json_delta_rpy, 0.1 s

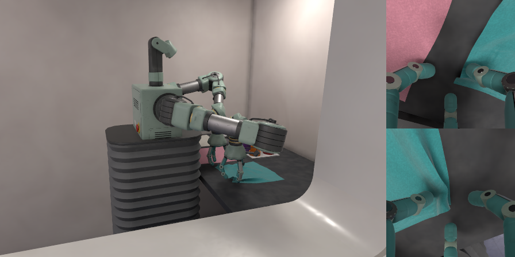R 315 -218 909, 0 0 -100, -88 -47 0, 51, tips 0 -33 147, 29 17 147, -29 17 147. L 324 -16 907, 0 0 -100, 80 -60 0, 46, tips 0 31 147, 27 -16 147, -27 -15 146. Base. Camera -226 -1183 1396, 33 91 -24, 94 -34 1

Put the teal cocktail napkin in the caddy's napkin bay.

{"right": {"position": {"x": 1.5, "y": -0.9, "z": 2.9}, "grip": 0.42, "thumb": {"thumb_x": 0.0, "thumb_y": -8.1, "thumb_z": -0.1}, "index": {"index_x": 6.2, "index_y": 4.3, "index_z": 0.0}, "middle": {"middle_x": -6.8, "middle_y": 3.9, "middle_z": 0.3}}, "left": {"position": {"x": 1.0, "y": 0.3, "z": 2.9}, "grip": 0.39, "thumb": {"thumb_x": 0.0, "thumb_y": 8.8, "thumb_z": -0.3}, "index": {"index_x": 6.7, "index_y": -3.7, "index_z": -0.3}, "middle": {"middle_x": -7.0, "middle_y": -3.5, "middle_z": -0.1}}}
